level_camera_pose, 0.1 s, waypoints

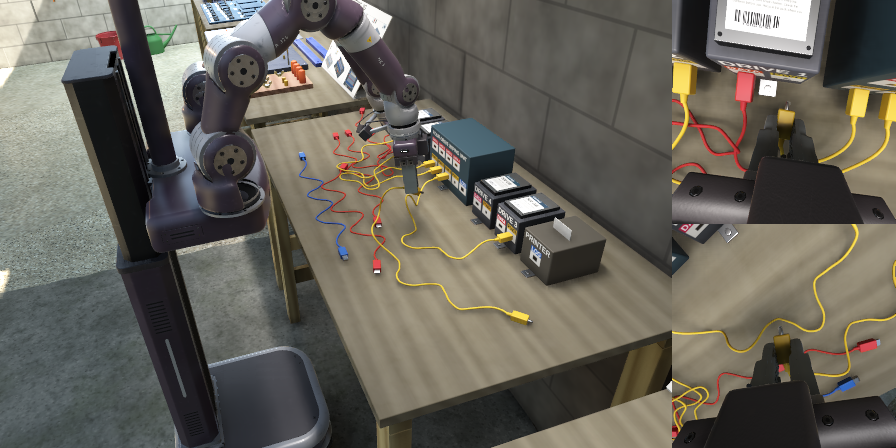R 135 603 1056, 12 99 -4, -16 -2 -99, 16. L 155 677 1394, 36 93 10, 25 0 -97, 16. Base. Camera 732, -3 55 83, 100 6 0
R534651514512599496484498401016 L539669599536593510525500403016 B500500500

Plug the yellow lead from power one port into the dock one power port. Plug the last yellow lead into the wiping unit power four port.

R539655526519598499496500400000 L540670600535593511529500404000 B501500500
